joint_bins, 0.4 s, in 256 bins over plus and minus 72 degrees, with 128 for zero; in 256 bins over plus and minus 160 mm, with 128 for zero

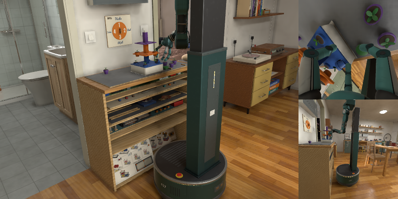R joints 47 6 100 59 -93 126, 403 -124 916, 15 40 -91, -89 -35 -30, 68, tips 0 -42 153, 36 21 153, -36 21 152. Torso joints 769. Base. Camera -976 1150 1307, 72 -59 -37, -65 -76 -4

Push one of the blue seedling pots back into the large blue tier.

128 128 128 128 129 128 117 128 128 128 128 128 128 128 128 128 128 128 128 128
